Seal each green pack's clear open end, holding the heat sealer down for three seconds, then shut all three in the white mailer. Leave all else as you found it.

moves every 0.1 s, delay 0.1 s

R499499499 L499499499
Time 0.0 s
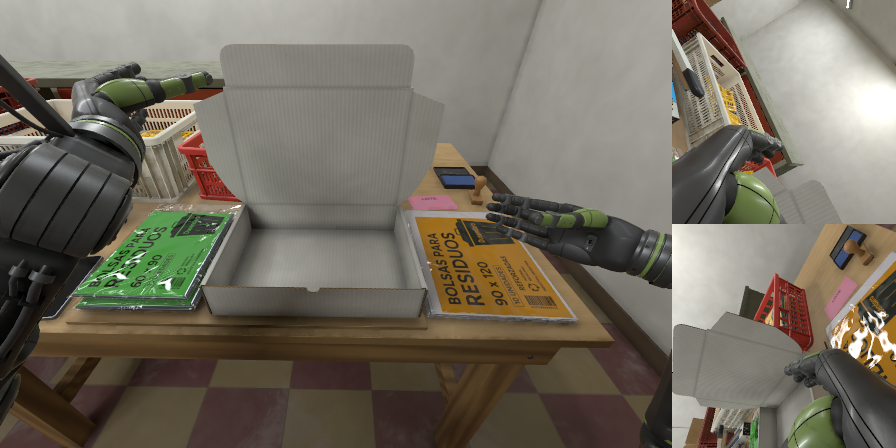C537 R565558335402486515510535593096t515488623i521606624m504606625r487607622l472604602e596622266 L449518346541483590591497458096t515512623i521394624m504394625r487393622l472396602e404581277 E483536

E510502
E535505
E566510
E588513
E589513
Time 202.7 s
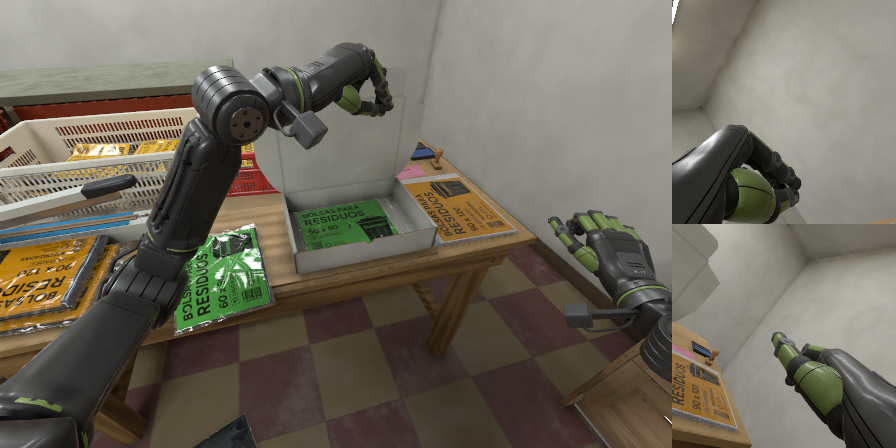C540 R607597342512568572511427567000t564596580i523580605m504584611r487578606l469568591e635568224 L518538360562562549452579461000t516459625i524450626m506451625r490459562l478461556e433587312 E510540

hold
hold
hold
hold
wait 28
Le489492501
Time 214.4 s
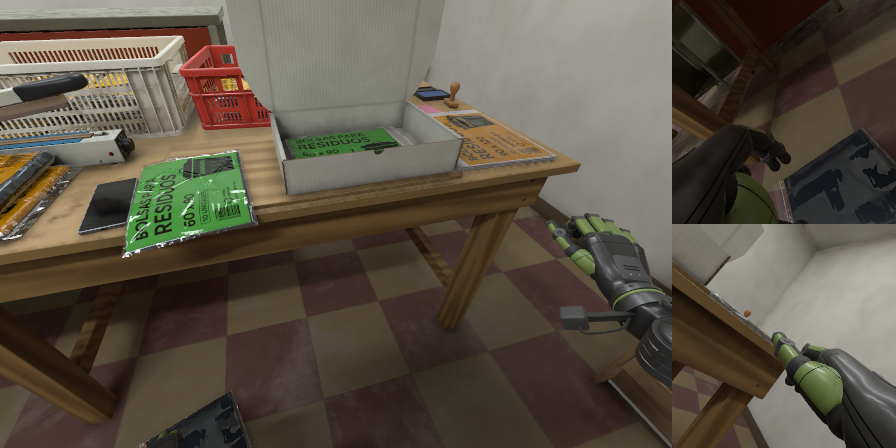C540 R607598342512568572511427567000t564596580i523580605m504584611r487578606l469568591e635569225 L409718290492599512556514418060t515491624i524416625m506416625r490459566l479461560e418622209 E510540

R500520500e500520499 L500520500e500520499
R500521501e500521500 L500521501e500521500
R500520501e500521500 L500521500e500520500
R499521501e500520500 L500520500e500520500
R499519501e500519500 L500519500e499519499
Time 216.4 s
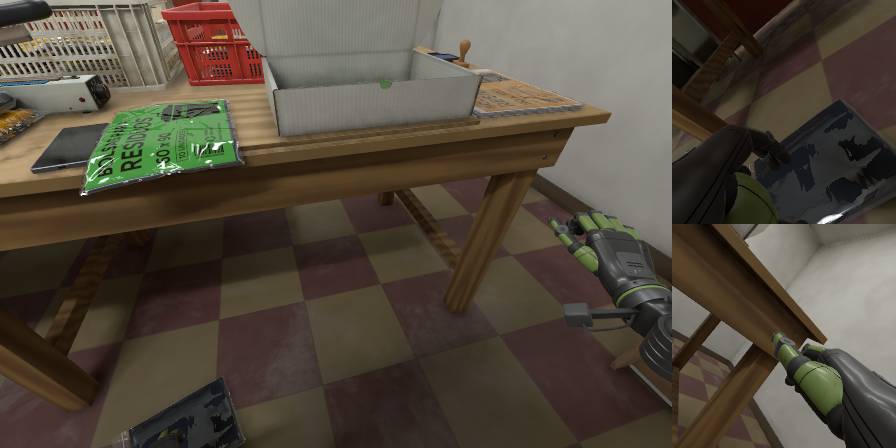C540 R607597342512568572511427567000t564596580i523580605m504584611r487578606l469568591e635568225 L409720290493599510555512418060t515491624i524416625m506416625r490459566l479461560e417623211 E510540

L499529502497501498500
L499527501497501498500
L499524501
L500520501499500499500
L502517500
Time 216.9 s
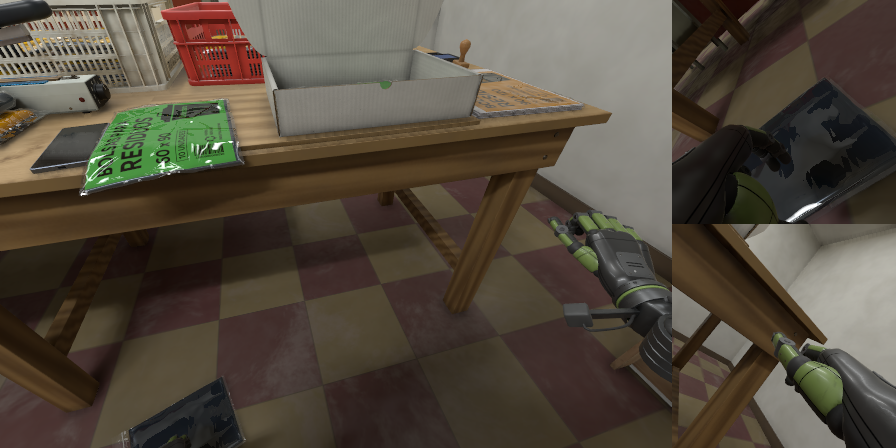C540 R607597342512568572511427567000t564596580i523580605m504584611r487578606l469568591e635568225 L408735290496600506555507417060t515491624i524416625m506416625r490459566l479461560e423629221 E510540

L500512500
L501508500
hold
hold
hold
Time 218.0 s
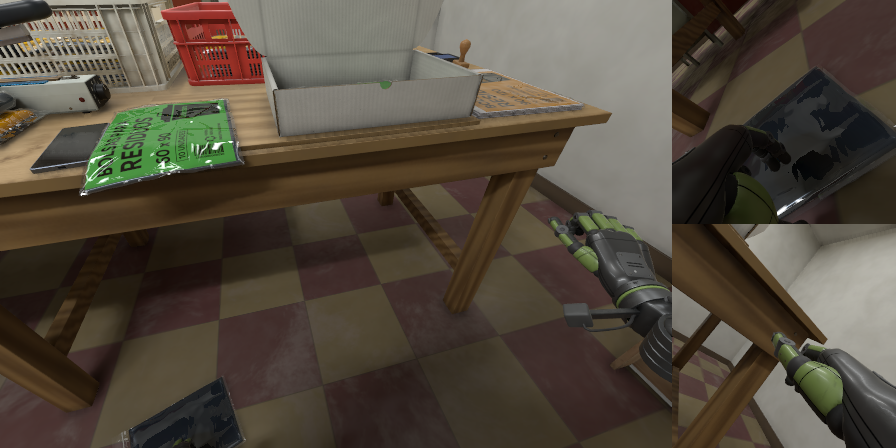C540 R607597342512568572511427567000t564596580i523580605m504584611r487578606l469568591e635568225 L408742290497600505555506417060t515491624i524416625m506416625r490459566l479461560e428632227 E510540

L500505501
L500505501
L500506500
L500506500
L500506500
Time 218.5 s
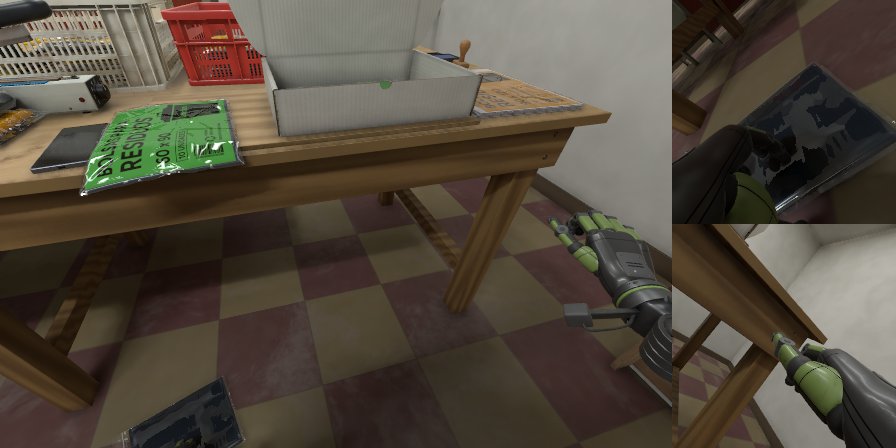C540 R607597342512568572511427567000t564596580i523580605m504584611r487578606l469568591e635568225 L408744290497600505555506417060t515491624i524416625m506416625r490459566l479461560e428632231 E510540

L500499500
Li500499500
Lm500499500
hold
Li500499501
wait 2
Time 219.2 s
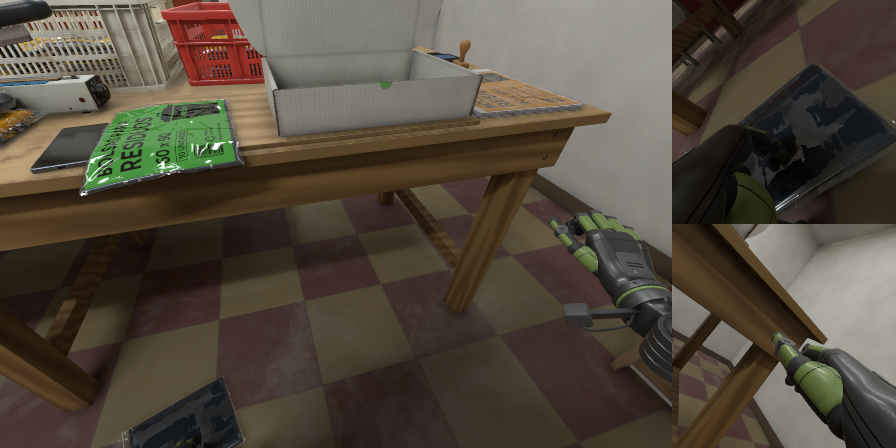C540 R607597342512568572511427567000t564596580i523580605m504584611r487578606l469568591e635568225 L408744290497600505555506417060t515491624i524416626m506416625r490459566l479461560e428632231 E510540

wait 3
Lt500497500i500499499m500502500
Lt500495500i500502499m500505500
Lt500495500i500504499
Lt500495500i500505500m500505500
Lt500496500i500505500m500505500
Lt500496500i500505500m500505500
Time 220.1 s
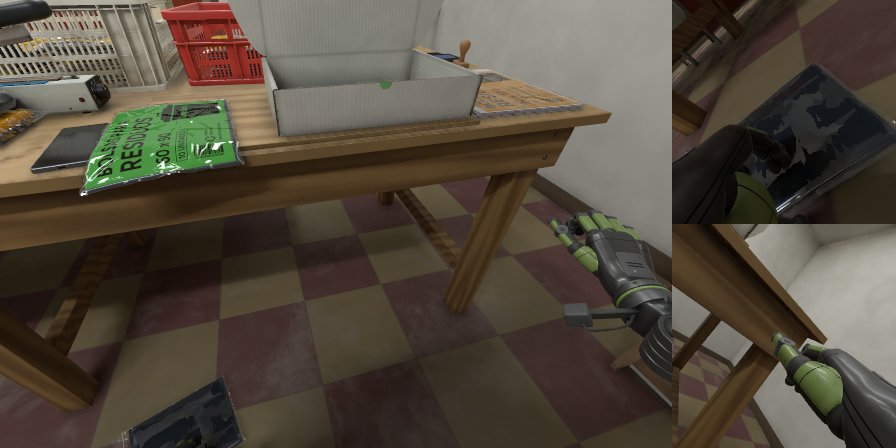C540 R607597342512568572511427567000t564596580i523580605m504584611r487578606l469568591e635568225 L408744290497600505555506417050t515485624i523420625m506420625r490459566l479461560e428632231 E510540

Lt500496500i500505500m500505500
Lt500496500i500505500m500505500
Lt500496500m500505500
L500501499t500496500i500504500m500505500
L500502499t500496500i500504500m500506500
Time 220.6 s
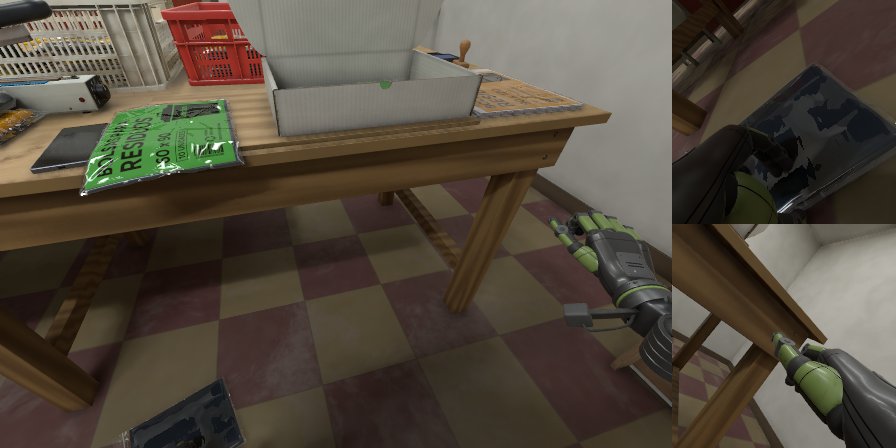C540 R607597342512568572511427567000t564596580i523580605m504584611r487578606l469568591e635568225 L408744290497600505555506417040t515480624i523425625m506424626r490459566l479461560e428632231 E510540

Lt500496500i500504500
Lt500496500i500505500m500506500
Lt500495500m500506499
L501502500t500495500i500505500m500507499
Lt500494500i500505500m500507499
Lt500494500i500506500
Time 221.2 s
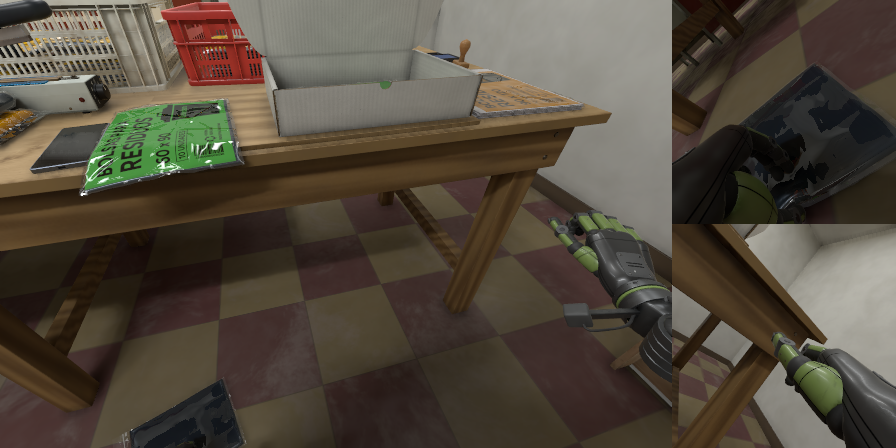C540 R607597342512568572511427567000t564596580i523580605m504584611r487578606l469568591e635568225 L408745290497600505555506417032t515476625i523429626m507430626r490459566l479461560e428633232 E510540

L500502499t500493499i500506499m500502499
Lt500493499i500507499
Lt500493499i500507499
Li500501500m499501500
Lt500493499
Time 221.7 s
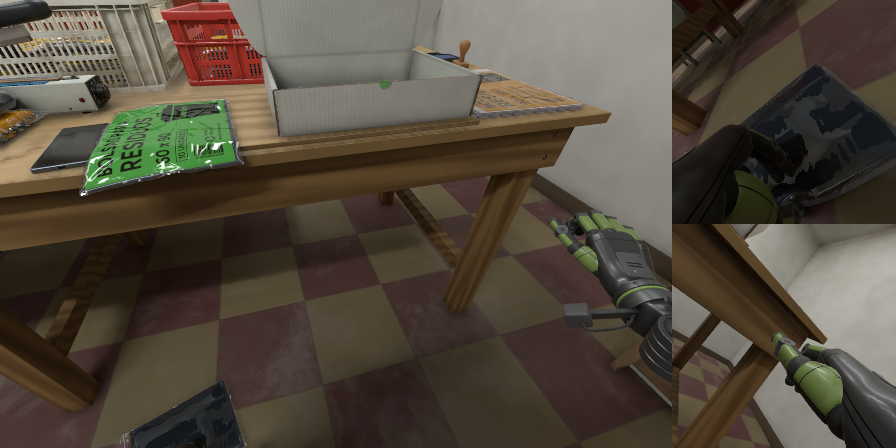C540 R607597342512568572511427567000t564596580i523580605m504584611r487578606l469568591e635568225 L408745290497600505555506417026t515473625i524433626m507431625r490459566l479461560e428633232 E510540

Lt500492499
L501501500
hold
L500500500t500492499
L500500500t500495499i500504499m500502499
L500501500t501488496i499508498m500506498r500500498l500500499
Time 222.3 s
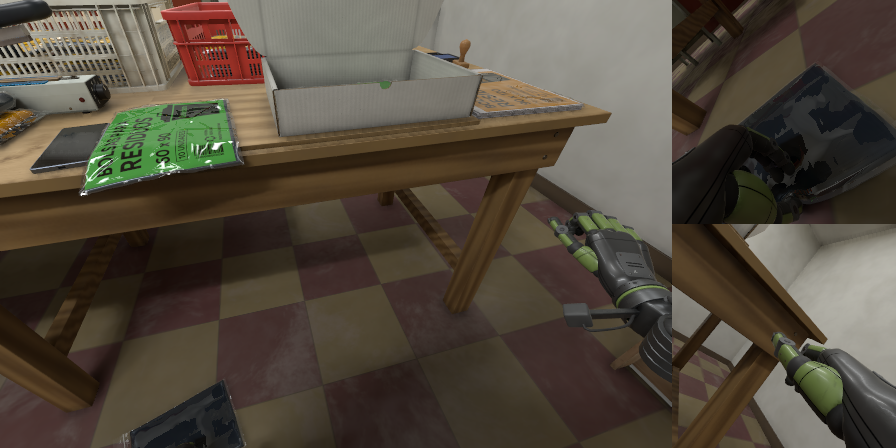C540 R607597342512568572511427567000t564596580i523580605m504584611r487578606l469568591e635568225 L408745290497600505555506417023t515469625i524432626m506431626r490459566l479461560e428632232 E510540

L500502500t502481494i499512497m500510497r500500497l501500497
Lt502479492i498513496m499511496
Li499511497r500500497l501499497
Lt501487495r500500497l501500497
Lt501490496m500507498
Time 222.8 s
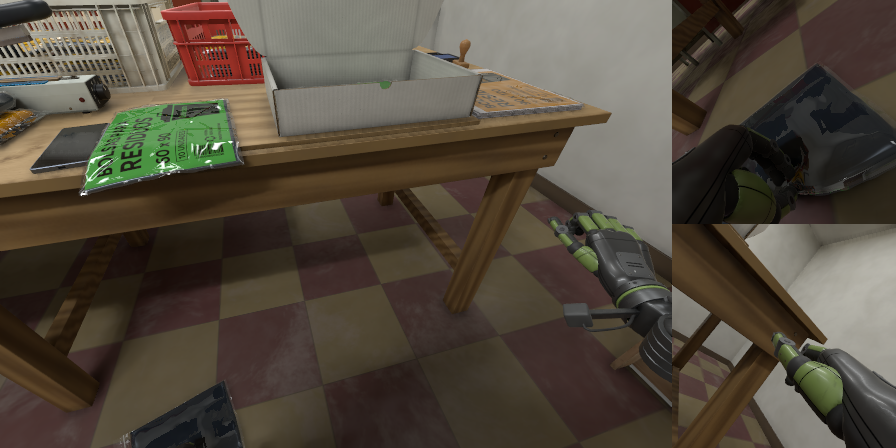C540 R607597342512568572511427567000t564596580i523580605m504584611r487578606l469568591e635568225 L408745290497600505555506417005t516457621i523437625m506436624r490460563l479461557e428633232 E510540

L501502500r500500497l500500498
Ll500500498
Li499508498r500500497
Lt501491497i499508498l500499498
Lm499506498r499499498
L501502499m499507498
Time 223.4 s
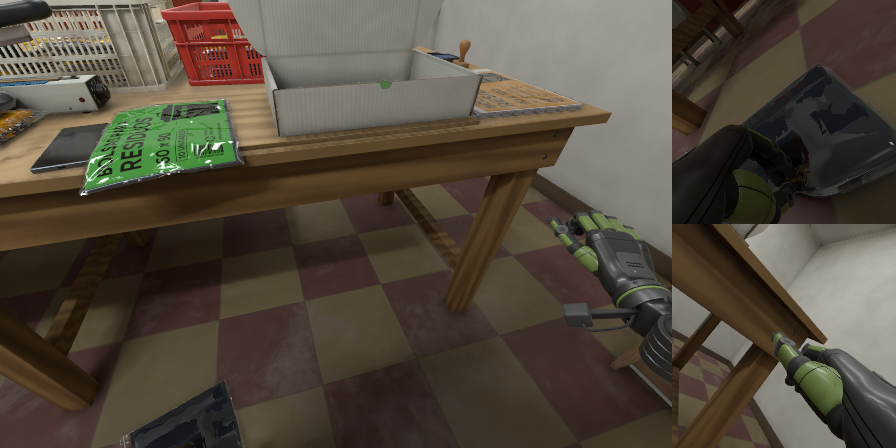C540 R607597342512568572511427567000t564596580i523580605m504584611r487578606l469568591e635568225 L408745290497600505555506417002t516454621i524438625m506437624r491460558l479461553e428633232 E510540

Lt501491496i499509497l500499499
Lm500507497r500499499
Li499509497m500507497l500499499
Lt502492497r500499499
Lr500499499
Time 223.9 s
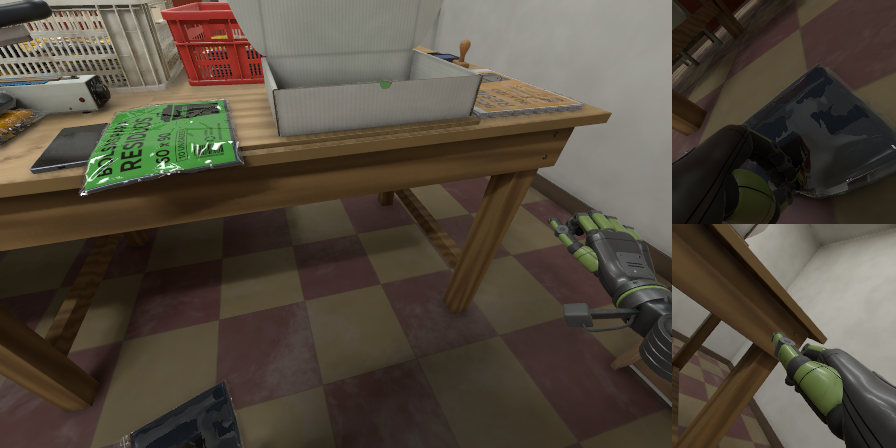C540 R607597342512568572511427567000t564596580i523580605m504584611r487578606l469568591e635568225 L407745291497600506555507417000t515452620i524439625m506438624r490458557l478459551e428633233 E510540

hold
Lr500499499
hold
Lm499507497
hold
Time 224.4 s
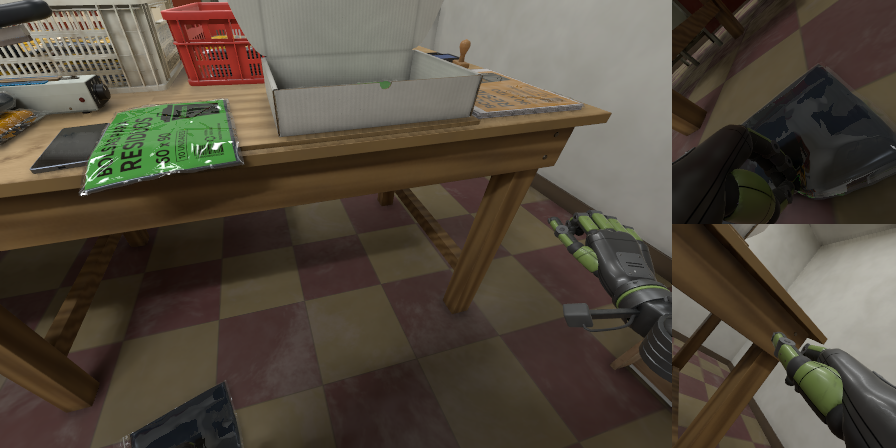C540 R607597342512568572511427567000t564596580i523580605m504584611r487578606l469568591e635568225 L407745291496600506555507417000t515452620i524440625m506439624r490457556l478459551e428633233 E510540

Li498508498
hold
hold
Li499508497m500507497
Lt502492496
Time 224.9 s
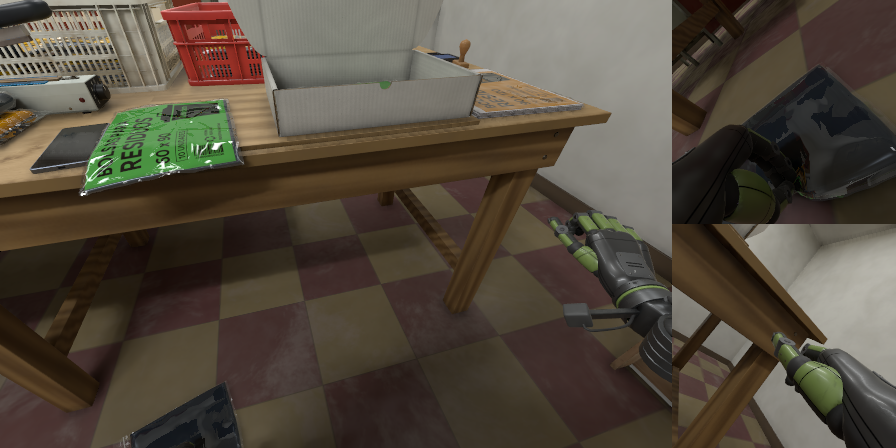C540 R607597342512568572511427567000t564596580i523580605m504584611r487578606l469568591e635568225 L407745291497600506555507417000t515452620i523441625m506439624r490457556l478459551e428633233 E510540

hold
Lt502492497
hold
hold
hold
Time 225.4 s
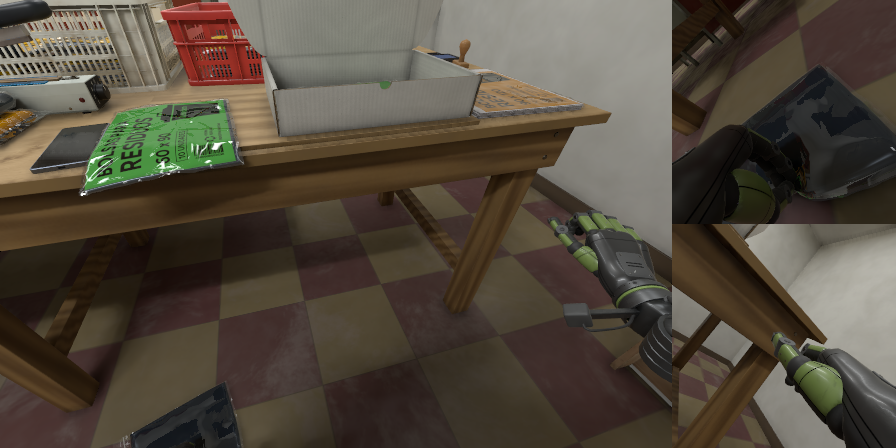C540 R607597342512568572511427567000t564596580i523580605m504584611r487578606l469568591e635568225 L407745291497600506555507417000t515451620i523442624m506440624r490457556l478459551e428633233 E510540

hold
hold
hold
hold
hold
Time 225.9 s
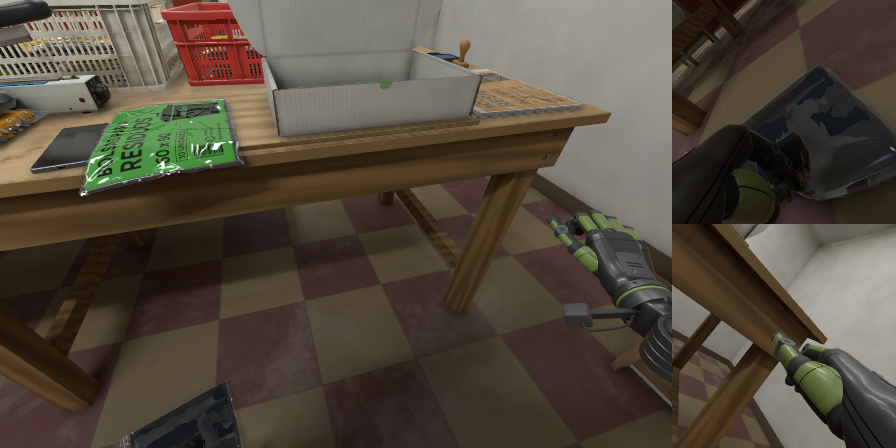C540 R607597342512568572511427567000t564596580i523580605m504584611r487578606l469568591e635568225 L408745291497600506555506417000t515451621i523442624m506440624r490457556l478459551e428633233 E510540

Li499507498
hold
hold
Lt502492496
Lm500507497
Lt503491496
Lm499507497
Li499506498
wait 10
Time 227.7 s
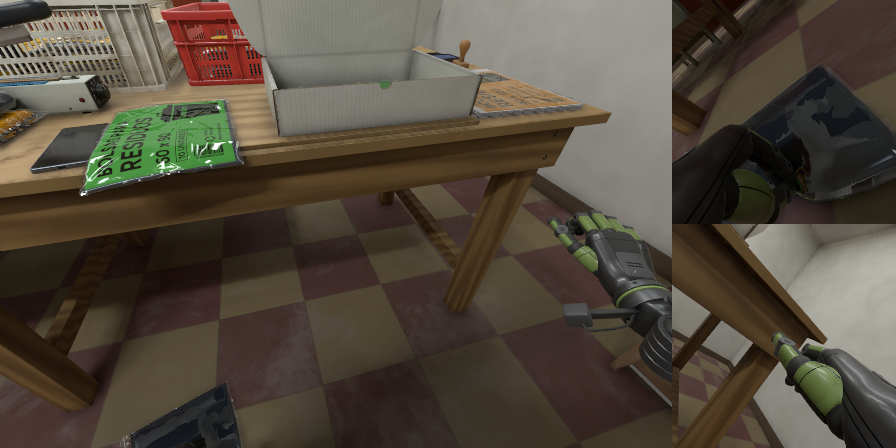C540 R607597342512568572511427567000t564596580i523580605m504584611r487578606l469568591e635568225 L408745290497600505555506417000t514451620i522445624m506440625r490457556l478459551e428633233 E510540

hold
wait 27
L501501499
L501499499
L501497499
L501494500m500507497
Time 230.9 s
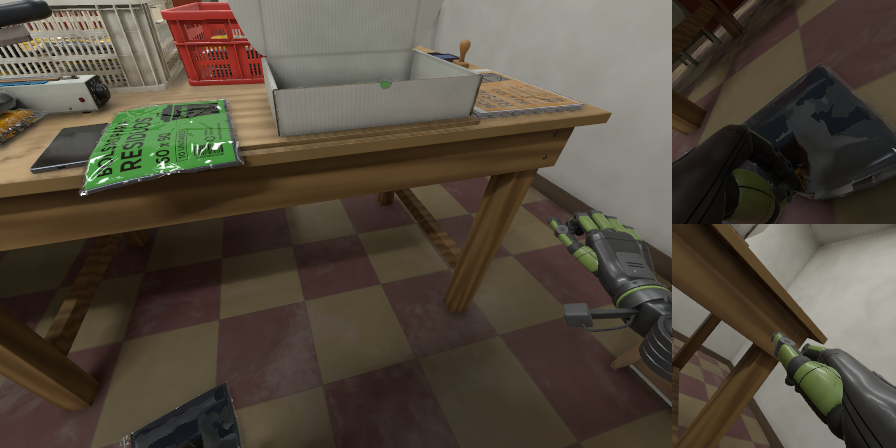C540 R607597342512568572511427567000t564596580i523580605m504584611r487578606l469568591e635568225 L408745290497600505555506417000t514451621i523445624m506441624r490457556l478459551e428633232 E510540

L500492500
L499490500
L499487500
L499484500i499505498
L499483500
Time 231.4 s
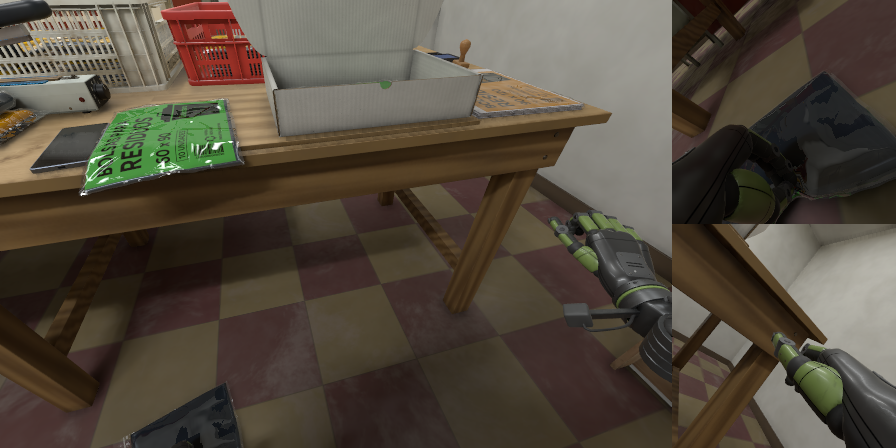C540 R607597342512568572511427567000t564596580i523580605m504584611r487578606l469568591e635568225 L408739290497600505555506417000t515451621i523445624m507441624r490457556l478459551e428631225 E510540

L499483501
L500484501
L500483500500499500500
L499483499
L499483500
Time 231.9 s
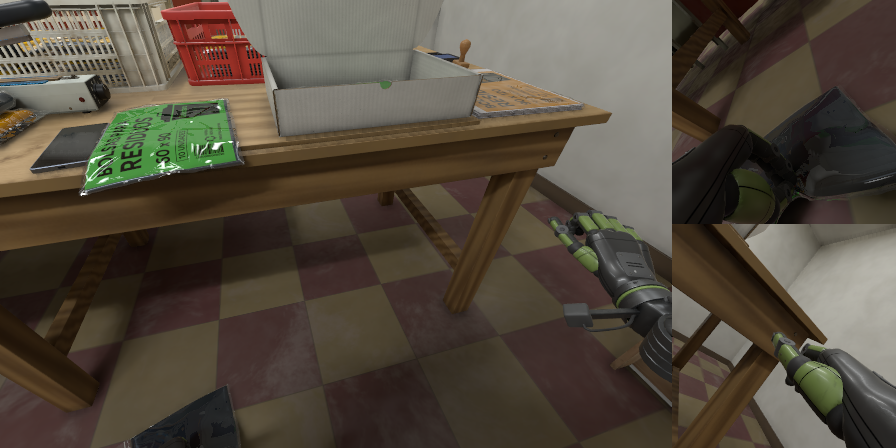C540 R607597342512568572511427567000t564596580i523580605m504584611r487578606l469568591e635568225 L408730290497600505556506417000t515451621i522444624m507441624r490457556l478459551e422628218 E510540

L499484501
L500486500
L501490500
L500493500
hold
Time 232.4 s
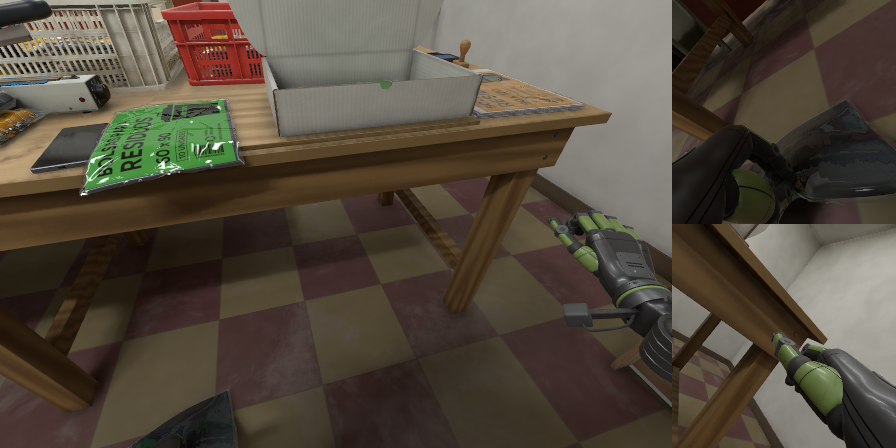C540 R607597342512568572511427567000t564596580i523580605m504584611r487578606l469568591e635568225 L408723290497600505556506417000t515451621i522444624m507441624r490457556l478459551e417624214 E510540

hold
hold
hold
L500499500
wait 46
R500498501 L500498500
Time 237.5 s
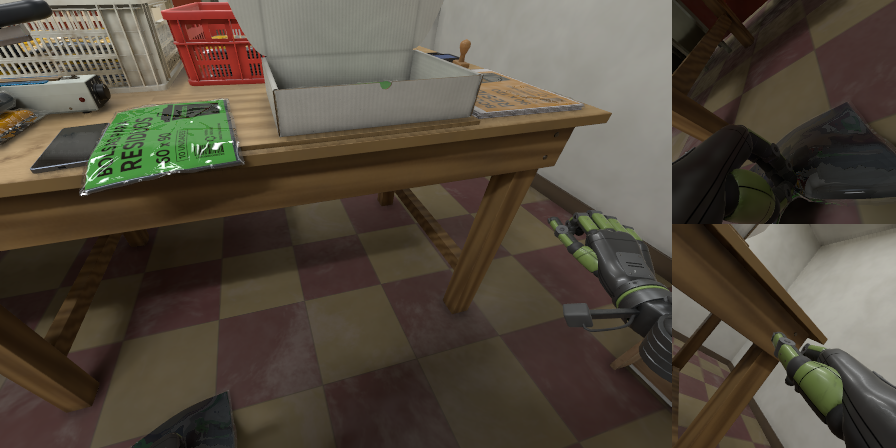C540 R607597342512568572511427567000t564596580i523580605m504584611r487578606l469568591e635568225 L408723290497600505556506417000t515451621i522444624m507441624r490457556l478459551e417624213 E510540

R500494501e500494500 L500494500e498494501
R500488500e500488500 L500488500e498487501
R500482500e500482500 L499482500e500482501
R500478501e500479500 L500478501e499479499
R500474501e500477500 L500473500e497477497
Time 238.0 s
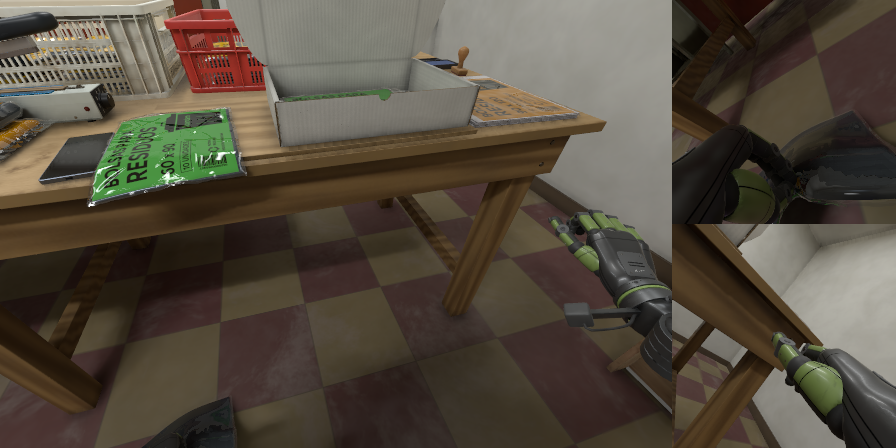C540 R607596342512568572511427567000t564596580i523580605m504584611r487578606l469568591e635569225 L408723290497600505556506417000t515451621i522444624m507441624r490457556l478459551e416625213 E510540

R499476501e500479499 L500475500e498478498
R499477500e500479500 L499477501e499478499
R500481501e500479500 L500480501e501480500
R500481501e500480500 L500480500e500480500
R500479501e500480500 L500478500e500479499
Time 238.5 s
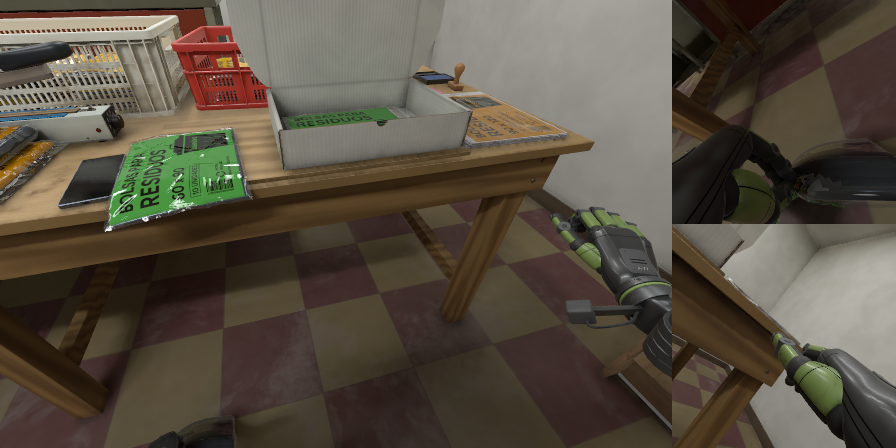C540 R607595342512568572511427567000t564596580i523580605m504584611r487578606l469568591e636569225 L408721290497600505556506417000t515451621i522444624m507442624r490457556l478459551e415624213 E510540

R500479500e500479500 L500478501e500479499
R500479501e500479500 L500478501e500479500
R500480501e500480500 L500479500e501480500
R500480501e500479500 L500480500e501480500
R500480500e500479500 L500480500e501480500
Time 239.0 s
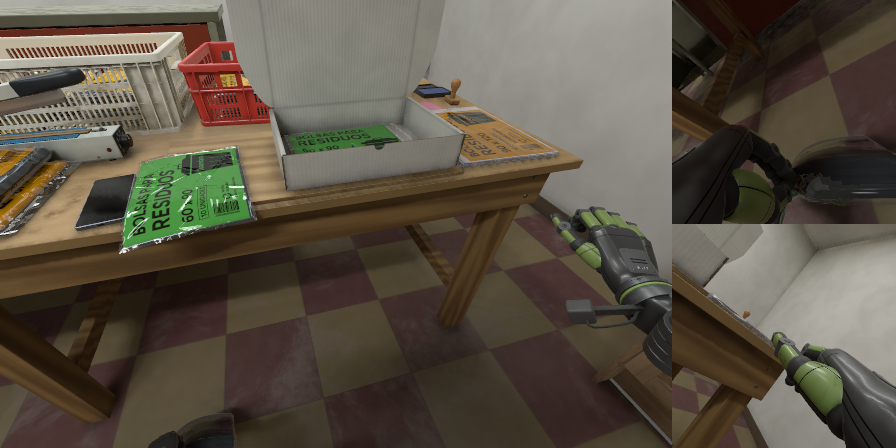C540 R607595342512568572511427567000t564596580i523580605m504584611r487578606l469568591e635569225 L408721290497600505556506417000t515451620i522444624m507442624r490457556l478459551e415624213 E510540

R500479501e500479500 L500479501e500479500
R499480501e500480500 L500478500e500479500
R500480501e500480500 L500480500e501479500
R500484500e500480500 L500484500i500506498e504482502
R500490501e500486501 L500490501e504488502
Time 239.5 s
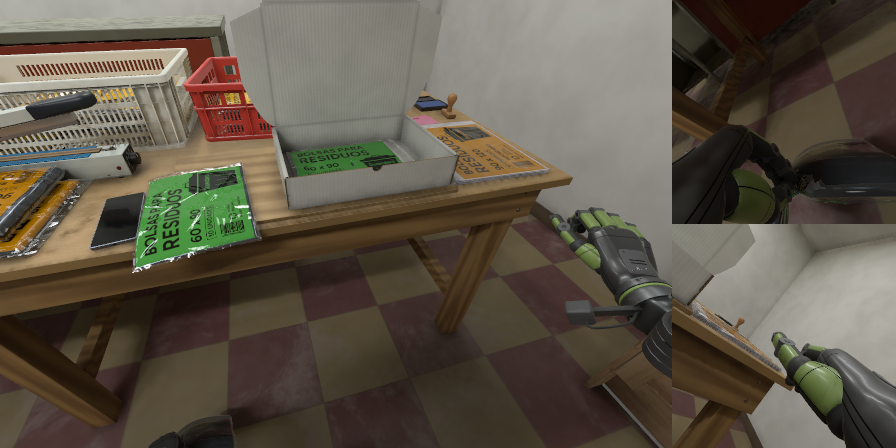C540 R607595342512568572511427567000t564596580i523580605m504584611r487578606l469568591e635569225 L408722290497600505556506417000t515451621i522444624m507442624r490457556l478459551e415624213 E510540

Le502495501
Lt502491496
hold
L500498500m499507497
Li499505498
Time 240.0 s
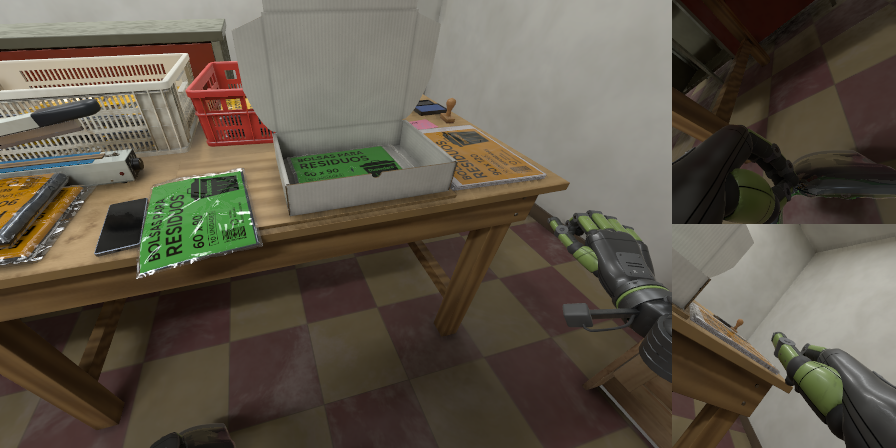C540 R607597342512568572511427567000t564596580i523580605m504584611r487578606l469568591e635568225 L408723290497600505556506417000t515449620i523445624m507441625r490457556l478459551e417624214 E510540

hold
hold
Lt503492497i499505498
hold
hold
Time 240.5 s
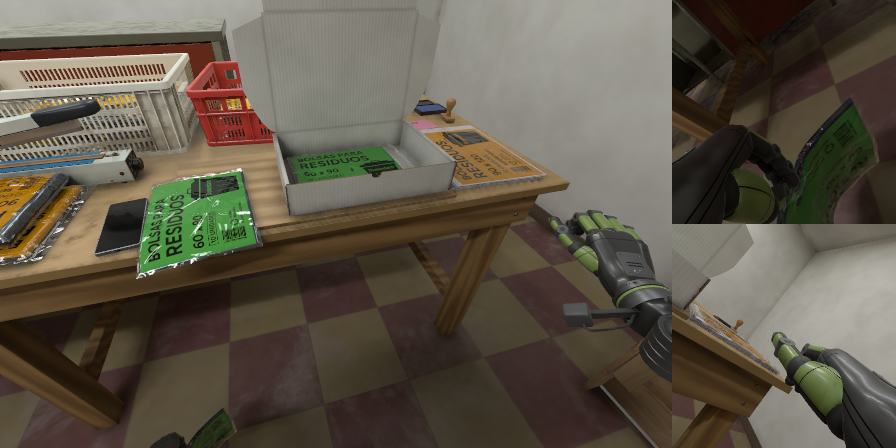C540 R607597342512568572511427567000t564596580i523580605m504584611r487578606l469568591e635568225 L408723290497600505556506417000t514450620i523446624m506443624r490457556l478459551e417624213 E510540

hold
Lt503491496m500506497
hold
hold
hold
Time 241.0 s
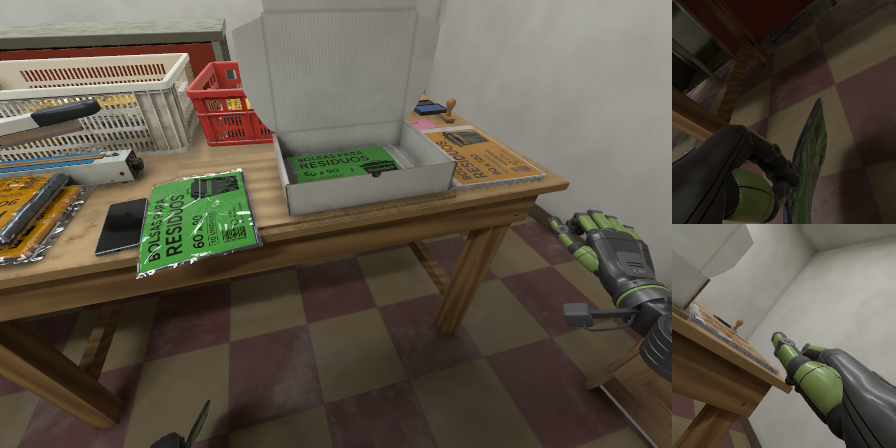C540 R607596342512568572511427567000t564596580i523580605m504584611r487578606l469568591e635568225 L408723290497600505556506417000t514449621i524446624m507443624r490457556l478459551e417624213 E510540

hold
hold
hold
hold
L500500500i498506498
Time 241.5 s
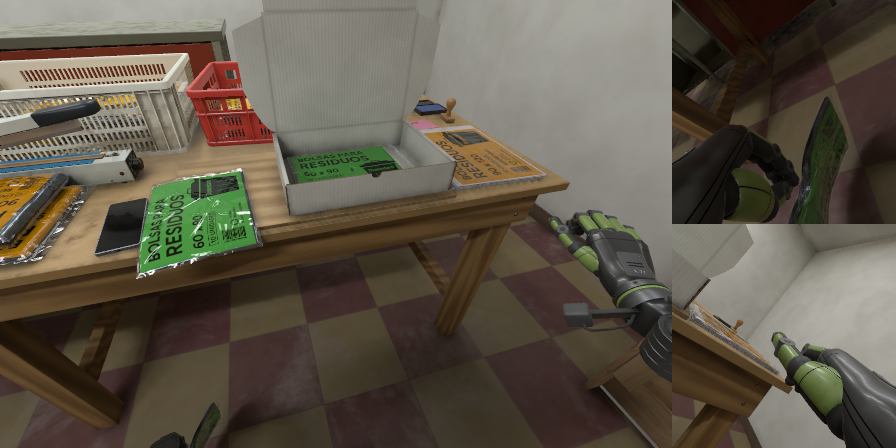C540 R607596342512568572511427567000t564596580i523580605m504584611r487578606l469568591e635568225 L408723290497600505556506417000t515448620i524446624m507443624r490457556l478459551e416624213 E510540

Li498506498
Lt500507504i500501501m500502501r500503510l501502509
Lt500508504i500502501
Li500503501m500503501r500502509
Li500504500m500505500
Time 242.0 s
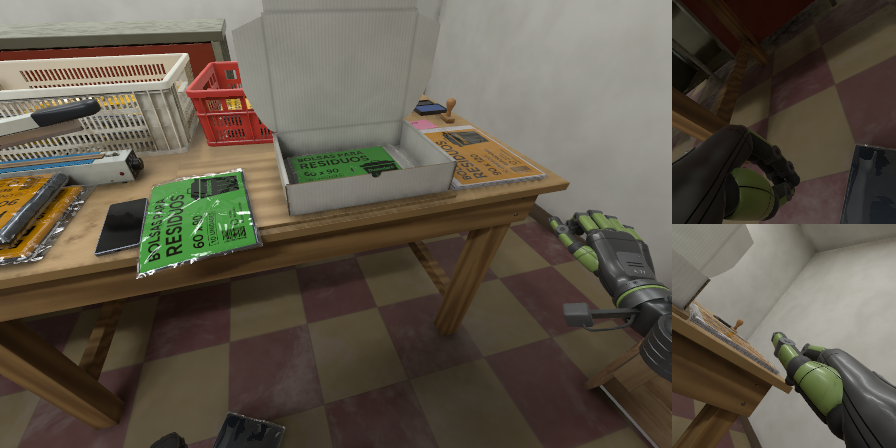C540 R607597342512568572511427567000t564596580i523580605m504584611r487578606l469568591e635568225 L408723290497600505556506417000t514452623i524446626m507443625r490460564l479461558e417624213 E510540

Lm500506500
Lt501501500i499503499m499502499
Lt501498500i499504499m499502498r500500498l500500498
Lr500500497
Lr500500497l500500497
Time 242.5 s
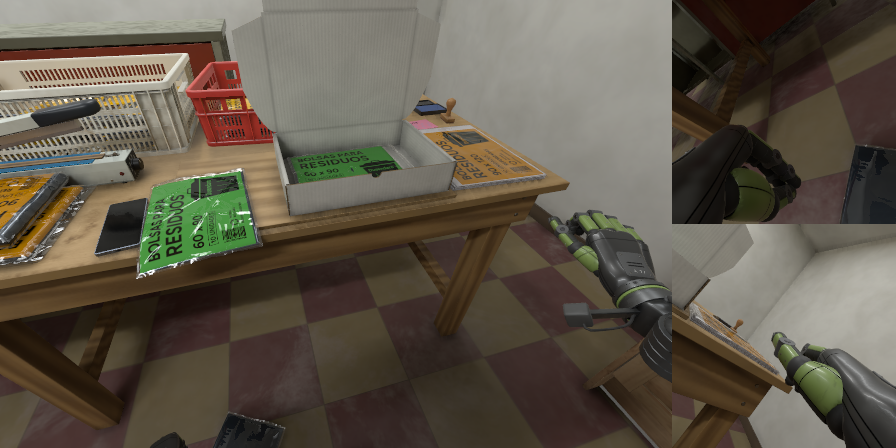C540 R607596342512568572511427567000t564596580i523580605m504584611r487578606l469568591e635568225 L408723290497600505556506417000t515454624i524448626m506446626r490460565l479461559e417624213 E510540

Lr500500497
Lr500499498l500500498
hold
Lr500499499
Lt501499499i499503499
hold
Lt500499499
hold
Ll500499499
hold
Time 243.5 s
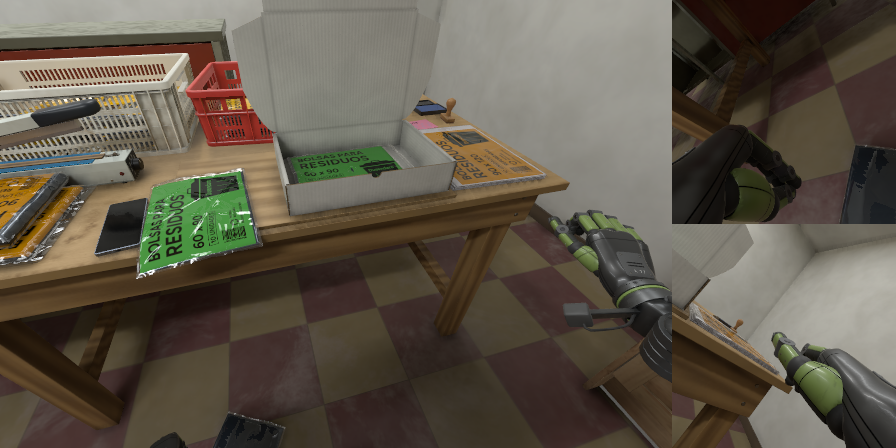C540 R607596342512568572511427567000t564596580i523580605m504584611r487578606l469568591e635568225 L408723290497600505556506417000t514454623i524449626m506446625r490459561l478460555e417624213 E510540

Li499502499
Lt500501500i500498500
Lt500515503i503485503m500494501r500503505l501501501
Lt498533504i502466503m500480504r499501528l503505516
Lt500551501i499459501m499459503r496473556l500494542
Lt502539499i497466497m498458500r496442555l495460551
Lt502527496i496480496r498440532l490434532
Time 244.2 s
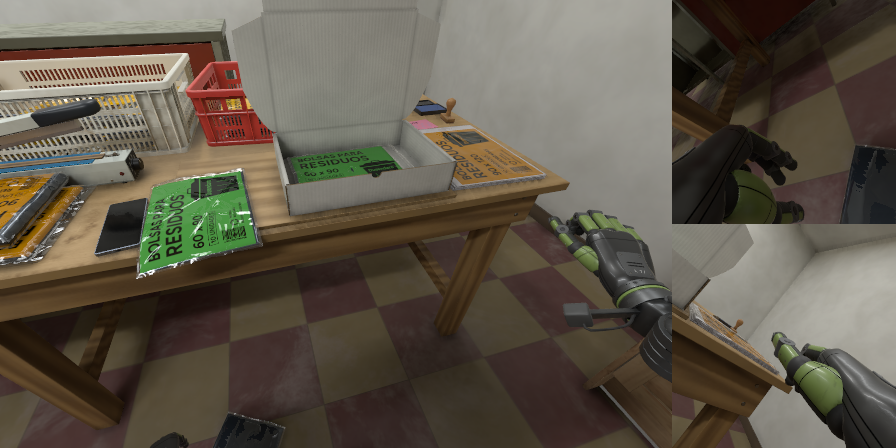C540 R607596342512568572511427567000t564596580i523580605m504584611r487578606l469568591e635568225 L408723290497600505556506417046t513483627i526418629m506426629r490461591l481465573e417624213 E510540

Lt501513496i496487496l493446509
Lt500508498m500493498r501485499l498473495
Lt500504499r500490498l500490495
Li500499500r500492499l500494497 B502499499
B511496497
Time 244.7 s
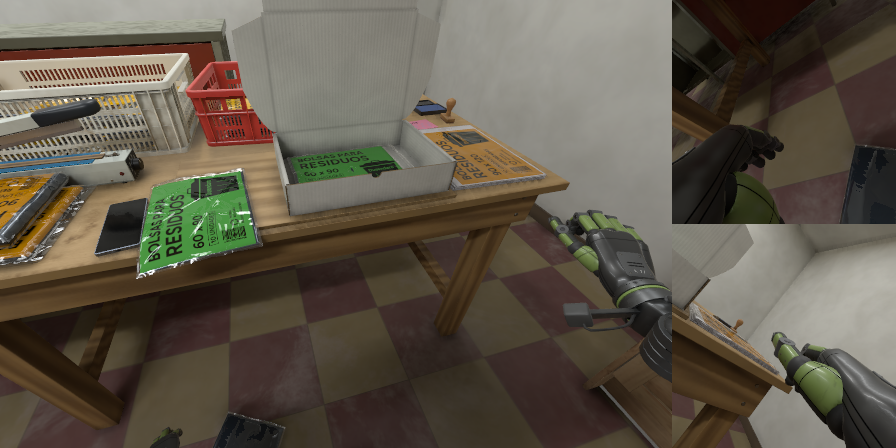C540 R607596342512568572511427567000t564596580i523580605m504584611r487578606l469568591e635568225 L408723290497600505556506417096t515513623i521395624m504395626r487398623l473401605e417624213 E510540

B524492493
B538488489
B548484487
B554482485
B555481484
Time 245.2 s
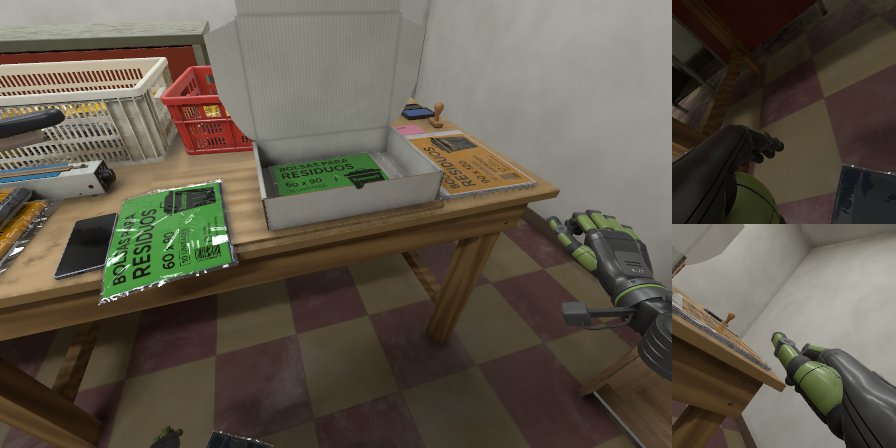C540 R607597343512568572511427567000t564596580i523580605m504584611r487578606l469568591e636569226 L408723291497600505556506417096t515512623i521395624m504394626r487393622l472396602e417624214 E510540

B553482485
R499499499 B545485487
B534489490
B521493494
B508497498
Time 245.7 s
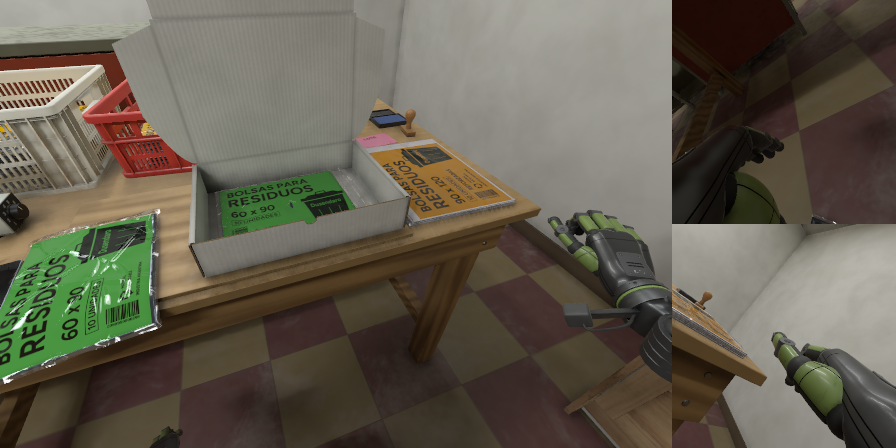C541 R606597342512568572511427568000t564596580i523580605m504584611r487578606l469568591e635568224 L408723289497600505556506417096t515512623i521395624m504394626r487393622l472396602e416623212 E510540

hold
hold
hold
hold
hold
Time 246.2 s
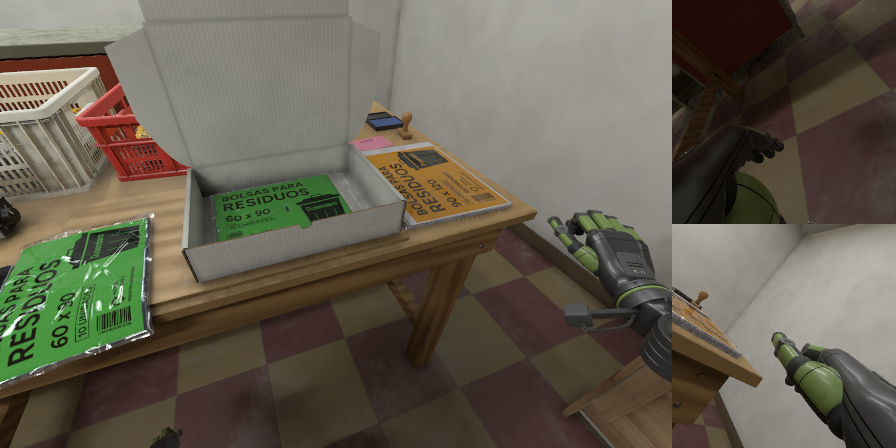C540 R607596342512568572511427567000t564596580i523580605m504584611r487578606l469568591e636568225 L408723290497600505556506417096t515512623i521395624m504394626r487393622l472396602e417624214 E510540

hold
hold
R500500501
R500504501e500504500 L500504500e500504500
R500509501e500509500 L500509500e500509500
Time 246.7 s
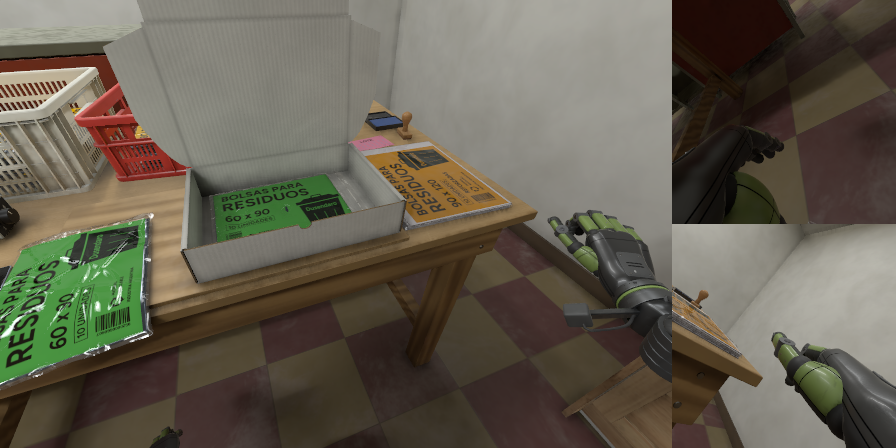C540 R607597342512568572511427567000t564596580i523580605m504584611r487578606l469568591e635568225 L408723290497600505556506417096t515512623i521395624m504394626r487393622l472396602e417623213 E510540

R499515501e500516500 L500515501e500516500
R499520501e500520500 L500520501e500520500
R500525501e500523500 L500525500e502523501
R500526501e500523500 L500526500e503524502
R500524501e500522500 L500524501e503523502
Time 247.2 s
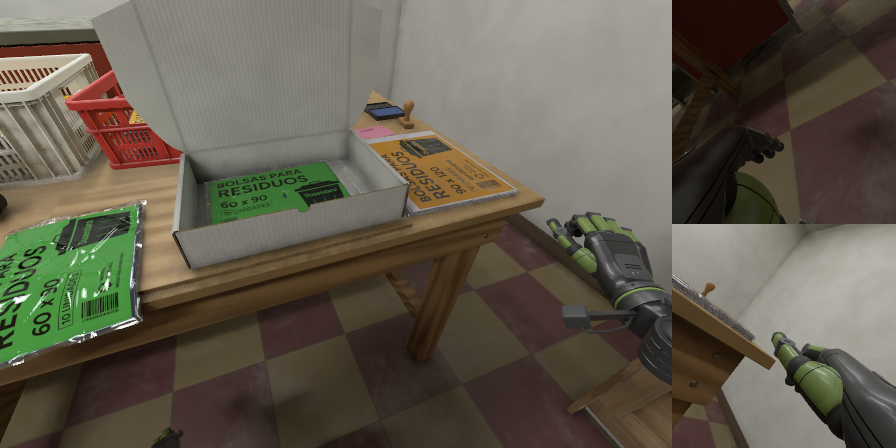C540 R607598342512568572511427567000t564596580i523580605m504584611r487578606l469568591e635567225 L408724290497600505556506417096t515512623i521395624m504394626r487393622l472396602e417623214 E510540

R500521501e500521500 L500520501e500521500
R500519501e500520500 L499519500e499520499
R500519500e500520500 L499520500e499520499
R500520500e500521500 L500520500e500521500
R499521501e500521500 L500520500e500520500
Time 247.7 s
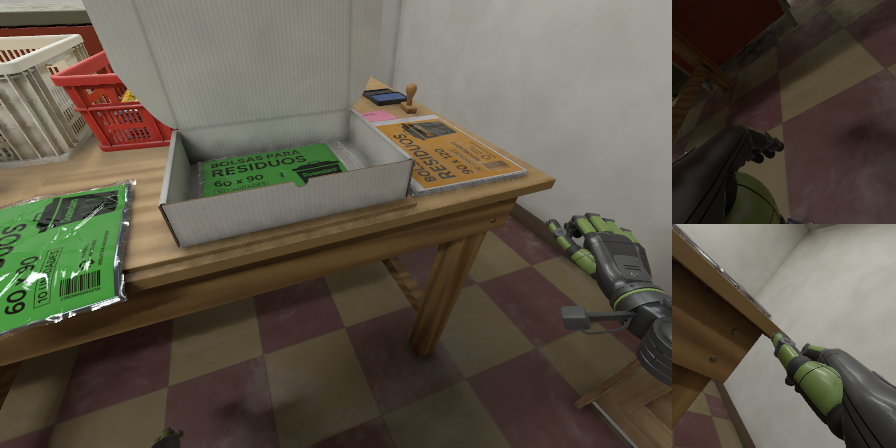C540 R607598342512568572511427567000t564596580i523580605m504584611r487578606l469568591e635567225 L408725290497600505556506417096t515512623i521395624m504394626r487393622l472396602e418623214 E510540

R499521501e500520501 L500521500e500520500
R500520501e500520500 L500521501e501521500
R500521501e500521500 L500521500e500521500
R500520501e500521500 L500520500e499520500
R500519501e500520499 L500519500e499519499
